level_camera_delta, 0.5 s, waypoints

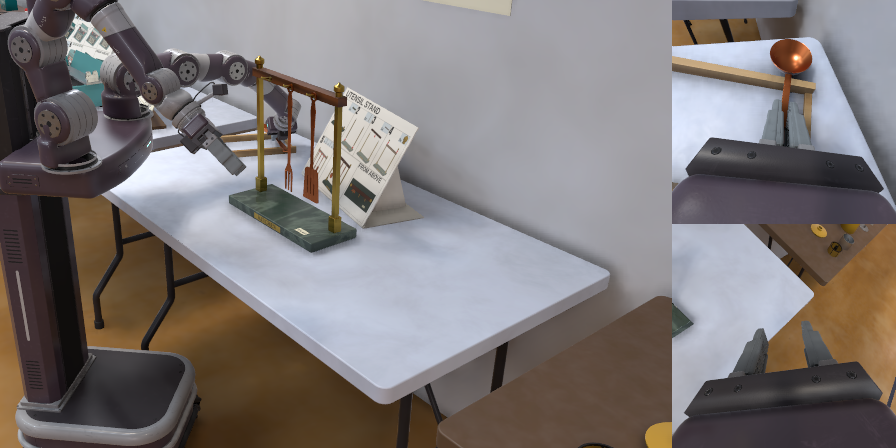R -187 551 1438, 71 64 -29, -2 -40 -92, 48. L -181 832 2479, -24 63 74, 95 1 31, 9. Base. Camera 1622, 1 42 91, 100 -3 0

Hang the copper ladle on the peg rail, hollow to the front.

R500500500 L500473500500500500491 B500500500
